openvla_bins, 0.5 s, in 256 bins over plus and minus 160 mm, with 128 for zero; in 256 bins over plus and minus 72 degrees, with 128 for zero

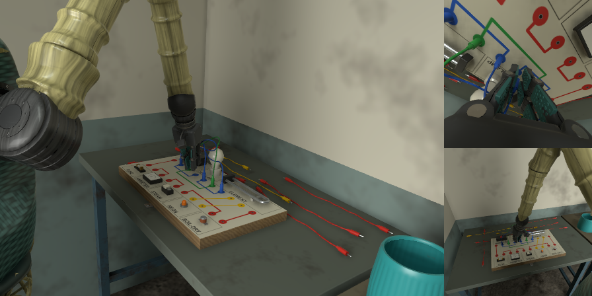R -99 48 1316, 10 81 58, -89 -18 41, 11. Base. Camera 566, 5 -94 -33

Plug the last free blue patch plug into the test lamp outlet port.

128 133 131 122 129 123 12 128 128 128
